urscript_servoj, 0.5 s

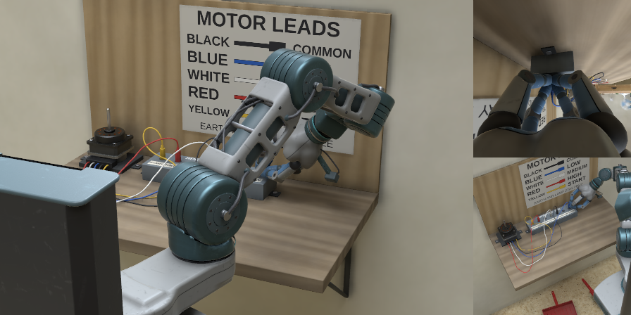R joints 16 11 42 84 -70 40 -94, 666 9 62, 18 72 -67, -57 63 52, 5, tips 0 -11 156, 11 0 157, 0 13 160, -13 0 160. Torso joints 518. Camera -833 -554 719, 86 36 -37, 39 -92 0
servoj([0.2873, 0.1980, 0.7410, 1.4631, -1.2292, 0.7020, -1.6358])
rq_move(247)
set_thumb([0.000, -0.011, 0.156])
set_index([0.011, 0.000, 0.157])
set_middle([0.000, 0.013, 0.160])
set_ring([-0.013, 0.000, 0.160])
set_torso([0.518])

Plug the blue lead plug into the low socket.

servoj([0.2046, 0.1620, 0.6044, 1.4592, -1.0105, 0.8814, -1.6081])
rq_move(200)
set_thumb([0.000, -0.030, 0.157])
set_index([0.030, 0.000, 0.158])
set_middle([0.000, 0.025, 0.157])
set_ring([-0.025, 0.000, 0.157])
